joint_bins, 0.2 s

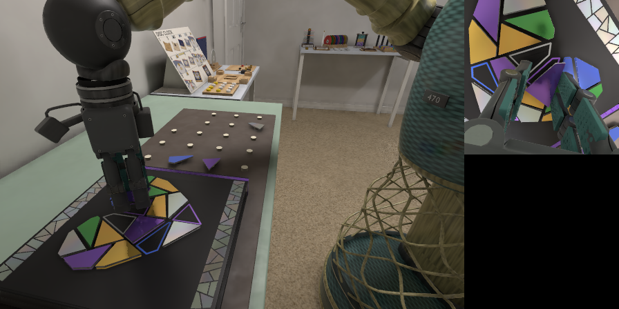R joints 117 -2 46 69 -44 -65 39, 854 142 864, 0 0 -100, 17 -98 0, 37. Torso joints 510. Camera 743 477 1110, -13 -86 -50, -99 15 0

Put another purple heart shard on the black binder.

127 127 128 126 128 127 127 75 128
